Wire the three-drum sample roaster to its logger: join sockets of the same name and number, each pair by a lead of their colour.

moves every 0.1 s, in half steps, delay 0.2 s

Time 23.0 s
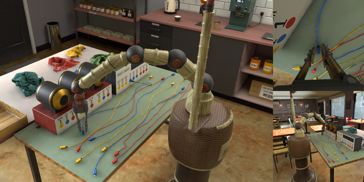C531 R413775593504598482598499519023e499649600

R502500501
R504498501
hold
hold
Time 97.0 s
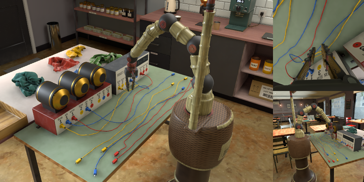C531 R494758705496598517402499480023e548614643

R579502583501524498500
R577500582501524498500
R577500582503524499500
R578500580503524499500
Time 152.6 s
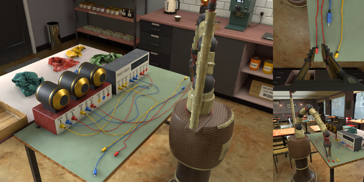C531 R626768755509599514418499557023e608623673

R503510499501504498500
hold
hold
hold
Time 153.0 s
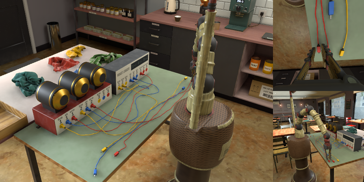C531 R627770756511598514419500559023e609626675

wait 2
R497498498
hold
R498496496
hold
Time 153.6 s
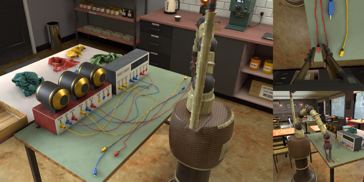C531 R627770756511598515419500559023e608626675

hold
R499502497
R499510497500498500500
R501520496
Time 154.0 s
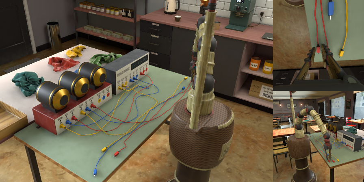C531 R626770756511598515419500559023e608626675

R502524497500498500500
R502520497500498500500
R502510497
R501502496502498501500
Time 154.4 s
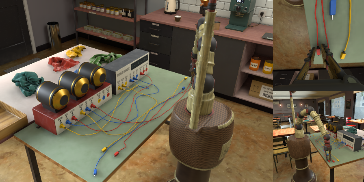C531 R627776756511598514418500558023e609629678

hold
hold
hold
R499498497500500500476
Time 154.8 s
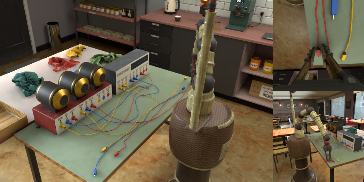C531 R627776756510598515418499557023e609629678

hold
hold
hold
hold
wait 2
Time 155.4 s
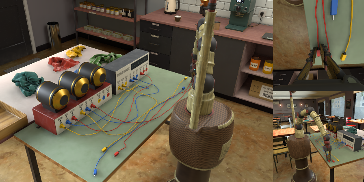C531 R627776755510598515418499557014e609629678

hold
hold
hold
hold
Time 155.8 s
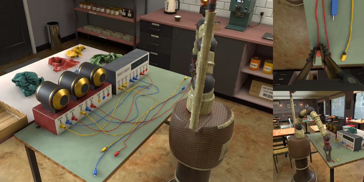C531 R627776755510598515418500557014e609629678

hold
R499472497
R498446499500498500500
R491414503500490500500
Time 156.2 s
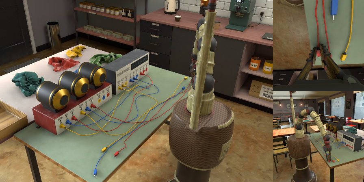C531 R627776755510598515418500557013e609628677

R478402507500478500500
R456408521500470500500
R436426529498464499500
R425440536498462499500
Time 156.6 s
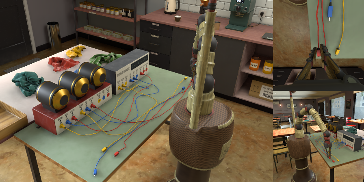C531 R622757758508598517411499546013e606618670

R422446536500462500500
R420450532501462503500
R418450531501460503500
R414454531501460503500
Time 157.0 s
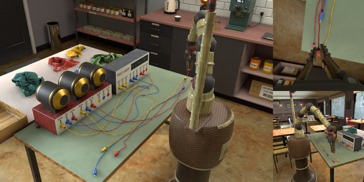C531 R606746766504598517402501520013e600615670

R409464530502462501500
R407472526502462501500
R405480525500462500500
R403488521499462502500
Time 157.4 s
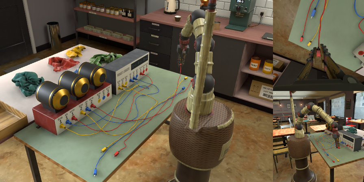C531 R587739773499598518400501491013e593616671

R402500515501462503500
R403510511502462501500
R405518508502462501500
R405526505502462501500
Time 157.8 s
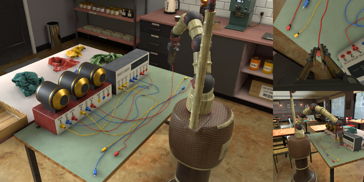C531 R567739777494598517407500464013e584620675

R407534502501462503500
R409542498501462503500
R412548498501462503500
R414556502502462501500
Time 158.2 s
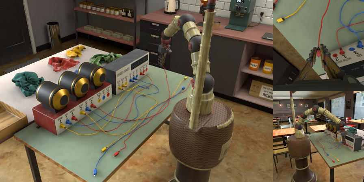C531 R547747779490598514420500440013e576627680

R422560505502462501500
R438558506502466501500
R455548506501474503500
R478530504502486501500
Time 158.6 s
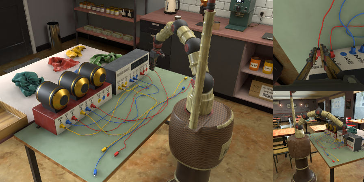C531 R530759781486598511439500421013e567639686

R493514500502494501500
R498500499
hold
hold
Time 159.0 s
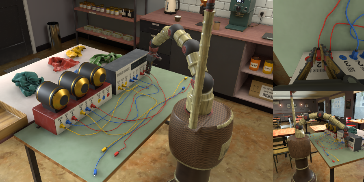C531 R527764782485598510445500417013e566644688

R497498498
R494498501
R491496503
R489494505502500501500
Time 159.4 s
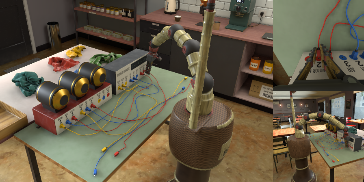C531 R526764782485598510444500417013e565645688

R489492505
R489492505502500504500
R485490507504500505500
R483490510
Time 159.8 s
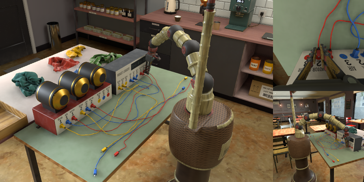C531 R525765783485598510444500417013e565646689

R480490511504500505500
R477488513505500506500
R474488516
R470486519507500507500
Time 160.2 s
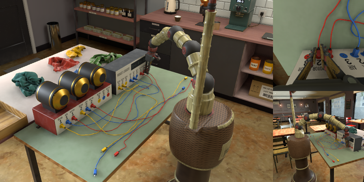C531 R524765784484598510444499417013e564647689

R473486518
hold
hold
R488490507503500502510
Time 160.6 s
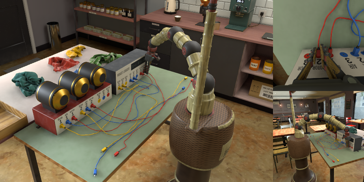C531 R523765784484598510444499417013e564649690

R497494501501500498500
R498496499
R497496498503500502500
hold
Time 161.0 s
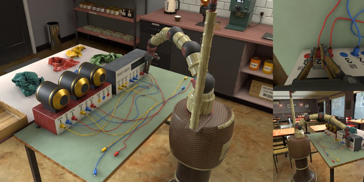C531 R522765785486599509445500417017e563649690

R509490494
hold
hold
hold
